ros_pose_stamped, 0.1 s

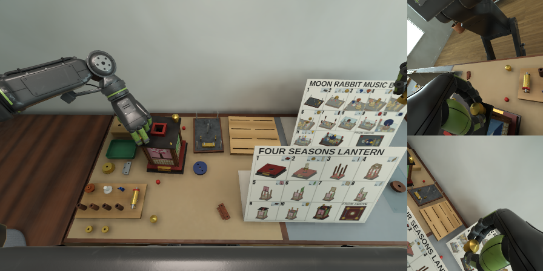R 352 -395 455, 0 0 -100, 92 40 0, 18, tips 15 28 124, 23 61 125, 6 61 126, -10 43 56, -22 42 51. L 411 207 216, 1 -2 -100, 76 65 -1, 18, tips 16 -31 124, 23 -64 125, 6 -64 125, -10 -43 56, -22 -42 51. Base. Head 0 55. Camera 95 -1 680, 57 0 -82, 0 -100 0
right_pose: {position: {x: 0.3522, y: -0.3953, z: 0.4554}, orientation: {x: 0.546, y: 0.838, z: 0.000, w: 0.001}}
right_gripper: {position: 0.0179}
right_thumb: {thumb_x: 0.0148, thumb_y: 0.0281, thumb_z: 0.1243}
right_index: {index_x: 0.0235, index_y: 0.0610, index_z: 0.1254}
right_middle: {middle_x: 0.0061, middle_y: 0.0609, middle_z: 0.1257}
right_ring: {ring_x: -0.0100, ring_y: 0.0430, ring_z: 0.0559}
right_little: {little_x: -0.0217, little_y: 0.0417, little_z: 0.0511}
left_pose: {position: {x: 0.4113, y: 0.2070, z: 0.2161}, orientation: {x: 0.416, y: 0.909, z: -0.008, w: 0.007}}
left_gripper: {position: 0.0177}
left_thumb: {thumb_x: 0.0158, thumb_y: -0.0310, thumb_z: 0.1244}
left_index: {index_x: 0.0234, index_y: -0.0638, index_z: 0.1249}
left_middle: {middle_x: 0.0055, middle_y: -0.0637, middle_z: 0.1248}
left_ring: {ring_x: -0.0099, ring_y: -0.0432, ring_z: 0.0556}
left_little: {little_x: -0.0218, little_y: -0.0417, little_z: 0.0510}
base: {forward: 0.0000, left: 0.0000, turn_left: 0.000}
head: {pan: 0.001, tilt: 0.960}

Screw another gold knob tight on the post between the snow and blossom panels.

right_pose: {position: {x: 0.3519, y: -0.3956, z: 0.4555}, orientation: {x: 0.546, y: 0.837, z: 0.001, w: 0.000}}
right_gripper: {position: 0.0032}
right_thumb: {thumb_x: 0.0159, thumb_y: 0.0402, thumb_z: 0.1212}
right_index: {index_x: 0.0225, index_y: 0.0552, index_z: 0.1235}
right_middle: {middle_x: 0.0055, middle_y: 0.0540, middle_z: 0.1226}
right_ring: {ring_x: -0.0101, ring_y: 0.0433, ring_z: 0.0557}
right_little: {little_x: -0.0210, little_y: 0.0408, little_z: 0.0519}
left_pose: {position: {x: 0.4112, y: 0.2072, z: 0.2162}, orientation: {x: 0.621, y: 0.784, z: -0.002, w: 0.003}}
left_gripper: {position: 0.0030}
left_thumb: {thumb_x: 0.0138, thumb_y: -0.0420, thumb_z: 0.1214}
left_index: {index_x: 0.0225, index_y: -0.0581, index_z: 0.1232}
left_middle: {middle_x: 0.0056, middle_y: -0.0592, middle_z: 0.1230}
left_ring: {ring_x: -0.0100, ring_y: -0.0426, ring_z: 0.0558}
left_little: {little_x: -0.0211, little_y: -0.0408, little_z: 0.0517}
head: {pan: -0.002, tilt: 0.958}
